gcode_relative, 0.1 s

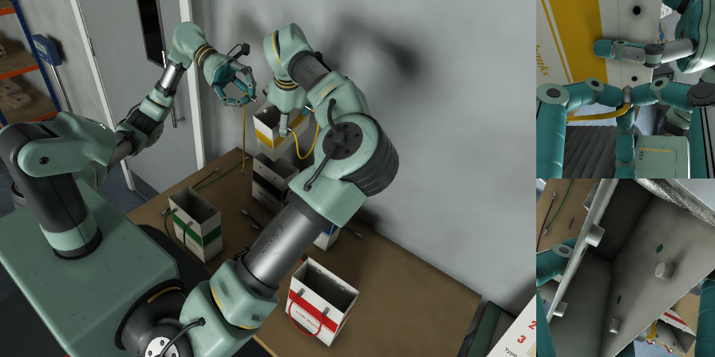R 561 1 1340, 42 20 -89, 2 -98 -22, 73, tips 0 -52 146, 37 20 146, -36 20 146. L 520 89 1369, 0 -94 -34, 9 -34 94, 6, tips 0 14 133, 10 -5 132, -7 -5 132. Base. Camera -44 -408 1801, 59 44 -68, 64 -76 6

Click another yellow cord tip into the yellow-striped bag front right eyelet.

T1 G91 G1 X0.0 Y0.0 Z0.0 A0.0 B0.0 C0.0 S59.1
T2 G91 G1 X-1.9 Y-3.9 Z-0.6 A-0.6 B0.0 C0.1 S7.4
